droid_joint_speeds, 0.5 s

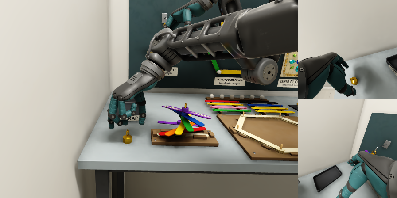R joints 11 -8 -19 136 -31 -110 53, 466 -158 268, 29 26 -92, 67 -74 0, 96, tips 15 -12 123, 21 106 124, 4 106 125, -13 107 122. L joints 64 24 -88 84 30 -80 93, 607 94 58, -1 0 -100, -91 -42 0, 52, tips 15 -7 126, 21 -90 127, 5 -57 113, -10 -40 66. Torso joints 391. Camera 571 639 300, -3 -95 -31, -100 2 3

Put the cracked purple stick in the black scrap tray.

[0.00, 0.00, 0.00, 0.00, 0.00, 0.00, 0.00, 0.00, 0.000, 0.000, 0.000, 0.000, 0.000, 0.000, 0.000, 0.000, 0.000, 0.000, 0.000, 0.000, 0.00, 0.00, 0.00, 0.00, 0.00, 0.00, 0.00, 0.26, 0.000, 0.015, -0.004, -0.004, -0.013, -0.005, 0.002, 0.006, -0.037, 0.000, 0.000, 0.000, 0.000]
